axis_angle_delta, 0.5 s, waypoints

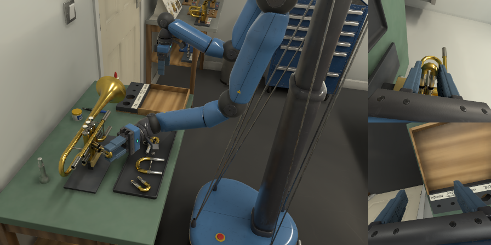R 486 -226 142, 0 0 -100, 0 100 0, 94. L 511 390 110, 41 91 0, 0 0 100, 33. Base. Camera 155 1152 826, 12 -81 -57, -98 -20 7

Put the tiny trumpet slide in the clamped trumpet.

right position: -0.1 0.0 0.0
left position: 1.1 -0.5 0.0; rotation: -0.11 -0.08 -0.99 0.5; gripper: 0.0
base: 0.0 0.0 0.0
